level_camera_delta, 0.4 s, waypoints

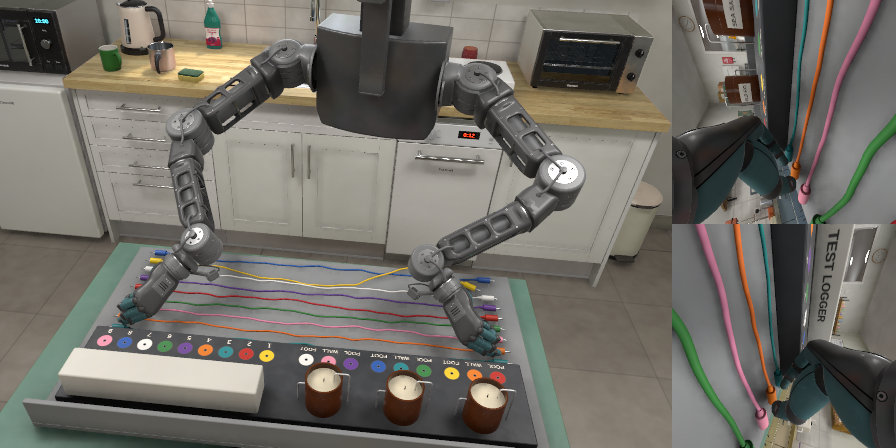R -430 863 840, -82 57 8, -9 1 -100, 10, tips 15 29 124, 15 64 125, 6 44 74, -10 40 66. L 360 863 770, 83 56 -6, 7 0 100, 9, tips 15 -30 124, 15 -64 126, 6 -44 75, -10 -40 66. Base. Camera 899, 2 59 81, 100 -3 0

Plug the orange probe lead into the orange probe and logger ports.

R500516500500500500490t501517495i502483495m500500497r500500497 L500515500500500500493t500493499i501507499m500500500r500500499 B500500500
